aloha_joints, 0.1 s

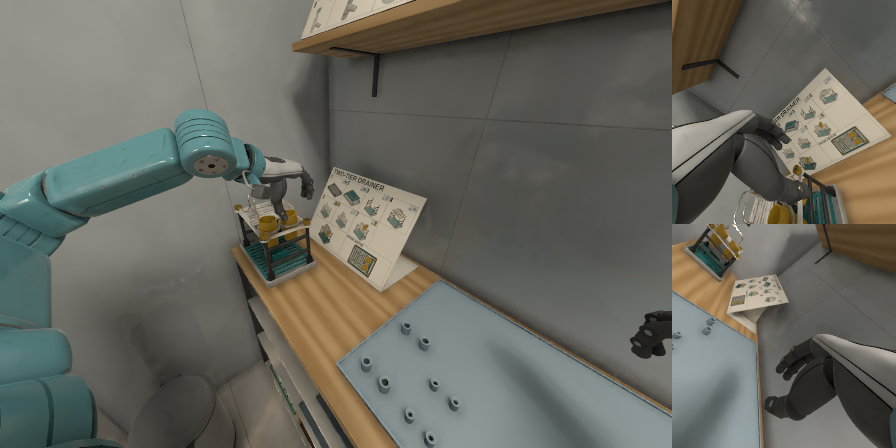R joints 121 69 -96 129 69 -48 28, 520 -197 232, 34 4 -94, 71 64 28, 36, tips 15 21 124, 24 72 125, 6 72 126. L joints 148 84 -110 126 66 -69 43, 518 380 301, 33 11 -94, -94 1 -33, 63, tips 15 -8 124, 24 -85 125, 7 -86 125. Torso joints 207. Base. Head 34 29. Camera 187 50 506, 73 48 -49, 55 -83 0
[2.582, 1.467, -1.923, 2.196, 1.152, -1.206, 0.755, 0.65, 0.015, -0.008, 0.124, 0.024, -0.085, 0.125, 0.007, -0.086, 0.125, 2.104, 1.200, -1.678, 2.257, 1.203, -0.845, 0.489, 0.38, 0.015, 0.021, 0.124, 0.024, 0.072, 0.125, 0.006, 0.072, 0.126, 0.207, 0.000, 0.000, 0.000, 0.588, 0.511]

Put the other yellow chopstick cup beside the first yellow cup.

done
